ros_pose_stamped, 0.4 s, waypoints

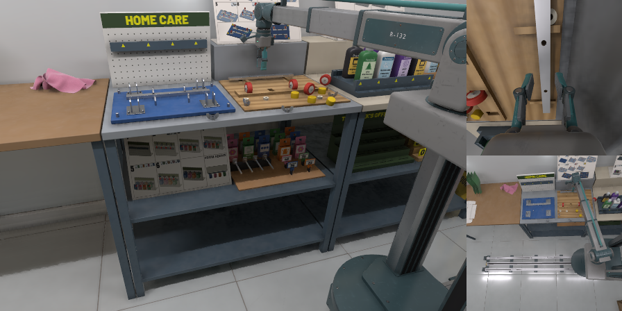R 245 -846 874, 0 0 -100, 2 -100 0, 40. Base. Camera 744 518 1202, -23 -84 -49, -97 25 1
pose: {position: {x: 0.2450, y: -0.8457, z: 0.8743}, orientation: {x: -1.000, y: -0.012, z: -0.001, w: 0.001}}
gripper: {position: 0.0400}
base: {forward: 0.0000, left: 0.0000, turn_left: 0.000}

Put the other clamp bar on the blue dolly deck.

pose: {position: {x: 0.2406, y: -0.8470, z: 0.8332}, orientation: {x: -1.000, y: -0.011, z: 0.001, w: -0.001}}
